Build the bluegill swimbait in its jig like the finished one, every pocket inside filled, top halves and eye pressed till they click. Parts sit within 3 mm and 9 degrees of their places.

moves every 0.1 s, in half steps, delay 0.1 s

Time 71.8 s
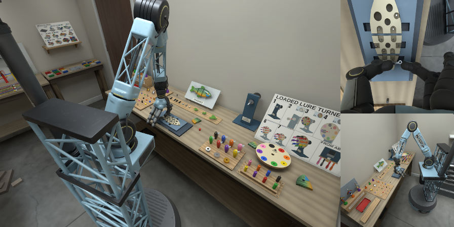C537 R484688489502600497426499432018t500478658i530619661m500519660r470620661e486517436

Ri500499500m500501500r500500501
Rt500499500i500499501
hold
Rt500496500i500503498m500504500r500501499
Rt500497500i500504497r500505496
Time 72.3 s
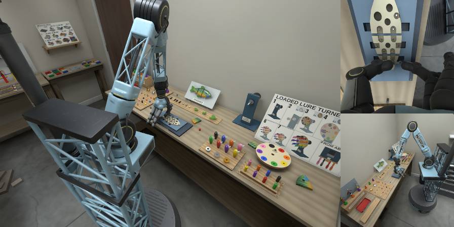C537 R484688489502600497426499432020t500477658i530619662m500520660r470619662e486517436

Ri500504496
Ri500503497r500504496
R506490506r500502498
R516472516i500502499r500502498
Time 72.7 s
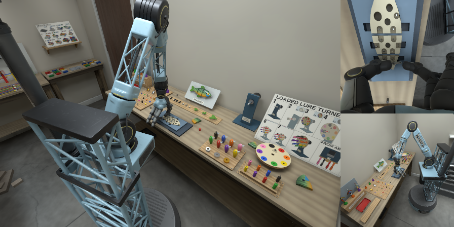C537 R484688489502600497426499432025t500475658i530623658m500523660r470623659e486517436

R537462534
R563468556
R585484579501498502500
R597494588503496501500
